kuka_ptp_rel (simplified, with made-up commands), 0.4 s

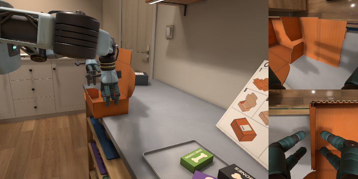R joints 83 38 -94 106 79 -82 -21, 454 -108 72, 7 0 -100, -1 100 0, 27, tips 19 -22 131, 19 21 131, -19 22 131, -19 -22 131. L joints 23 56 -23 104 92 -84 -64, 447 223 82, 1 -58 -81, 2 81 -58, 112, tips 18 94 113, 19 -93 114, -19 -94 113, -19 94 113. Torso joints 690. Base. Camera 261 -812 335, 38 88 -28, 92 -38 3

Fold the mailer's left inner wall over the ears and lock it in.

R: PTP_REL {A1 0.17, A2 -0.05, A3 0.43, A4 0.13, A5 0.28, A6 -0.49, A7 0.09}
R: GRIP(27.1)
L: PTP_REL {A1 0.07, A2 -0.05, A3 -0.04, A4 -0.08, A5 -0.02, A6 -0.04, A7 -0.01}
